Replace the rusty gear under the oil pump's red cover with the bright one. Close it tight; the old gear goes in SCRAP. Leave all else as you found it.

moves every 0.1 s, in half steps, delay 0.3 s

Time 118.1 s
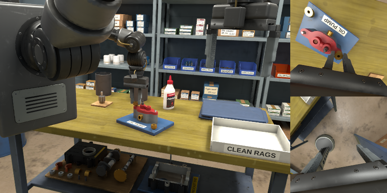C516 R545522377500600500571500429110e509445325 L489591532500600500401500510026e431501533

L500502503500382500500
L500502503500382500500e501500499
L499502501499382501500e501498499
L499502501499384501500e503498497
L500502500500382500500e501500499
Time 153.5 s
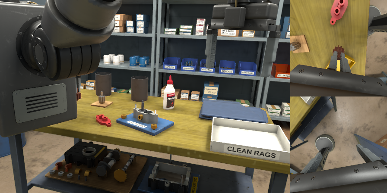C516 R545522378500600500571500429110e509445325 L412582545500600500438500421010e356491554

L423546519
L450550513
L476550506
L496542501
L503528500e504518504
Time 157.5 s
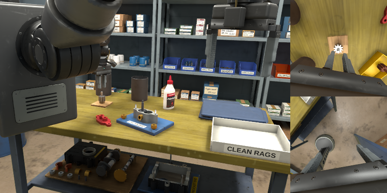C516 R545522378500600500571500429110e509445325 L437588593500600500438500421025e394500553

hold
hold
L499512501
L497526503
L497542503
L500550503
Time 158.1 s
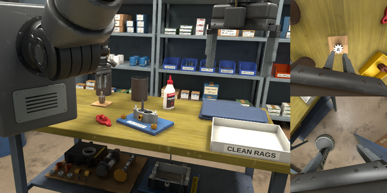C516 R545522378500600500571500429110e509445325 L437588593500600500438500421025e393500554

L500542500
L500526500
L500512500
hold
hold
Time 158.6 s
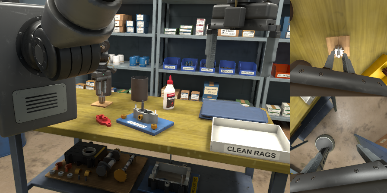C516 R545522378500600500571500429110e509445325 L437597594500600500438500421025e395506554

hold
hold
L500500500500500500475
hold
hold
hold
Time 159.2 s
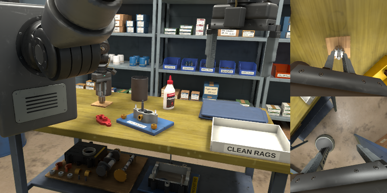C516 R545522378500600500571500429110e509445325 L437599594500600500438500421025e395508554

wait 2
L499492499
L499480499
L501462499
L504446496e497460497
L518438481
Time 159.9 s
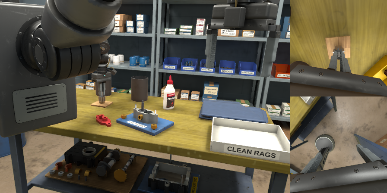C516 R545522378500600500571500429110e509445325 L437599594500600500438500421010e395507554

L537442458
L557452438
L570458425
L575464419
L576466417e543472479
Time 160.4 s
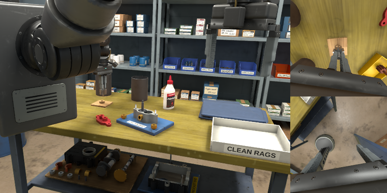C516 R545522378500600500571500429110e509445325 L442585589500600500438500421010e395497553

L575472419e551464473
L575474416e554468470
L575474416e558480469
L578476416e563484465
L578478416e566476456
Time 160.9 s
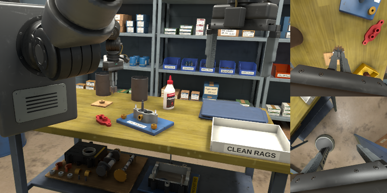C516 R545522378500600500571500429110e509445325 L460577568500600500438500421010e406490547

L578482416e567478452
L576484417e565488452
L578484416e570494447
L578486416
L578490416
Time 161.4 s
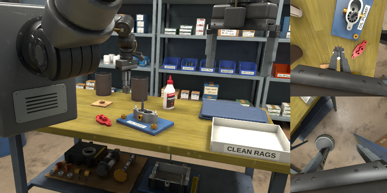C516 R545522378500600500571500429110e509445325 L479572547500600500438500421010e422486536

L573496420
L563504429
L549518447
L528534469
L510554488
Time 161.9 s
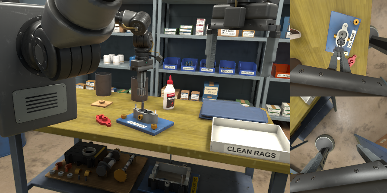C516 R545522378500600500571500429110e509445325 L497570528500600500438500421010e437486523

L501570499
L499570501
L500552500
L500530500
L501512499
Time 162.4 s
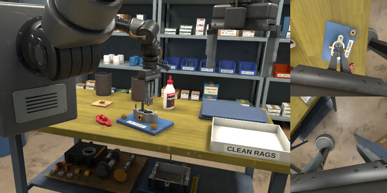C516 R545522378500600500571500429110e509445325 L504580520500600500438500421010e444495517

hold
hold
hold
hold
hold
